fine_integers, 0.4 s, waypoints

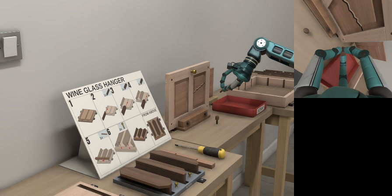R 190 404 144, 32 62 -72, 93 -7 35, 9, tips 0 -12 152, 10 6 152, -12 7 152. Base. Camera -1587 498 574, 95 14 -26, 15 -99 -1
18998,40396,14410,-18811,-19863,-10552,872,0,-1235,15215,982,567,15191,-1238,714,15243,0,0,0

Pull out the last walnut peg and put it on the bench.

17949,39940,9321,-20829,-21944,-4289,1433,0,978,13906,-1630,-840,13277,1572,-991,13134,3,0,-1
